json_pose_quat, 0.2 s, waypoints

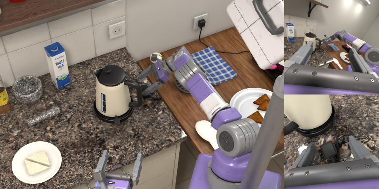R 484 -559 48, 67 41 -62, 53 -85 0, 88. L 347 66 442, 10 -99 -7, -98 -11 14, 94. Camera 76 704 1544, 20 -61 -76, -95 -31 0
{"right": {"position": [0.484, -0.559, 0.048], "rotation": [0.118, -0.865, -0.248, -0.421], "gripper": 0.088}, "left": {"position": [0.347, 0.066, 0.442], "rotation": [0.491, 0.579, -0.450, 0.471], "gripper": 0.094}}

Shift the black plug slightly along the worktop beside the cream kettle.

{"right": {"position": [0.425, -0.586, 0.145], "rotation": [0.117, -0.865, -0.245, -0.422]}, "left": {"position": [0.346, 0.066, 0.442]}}
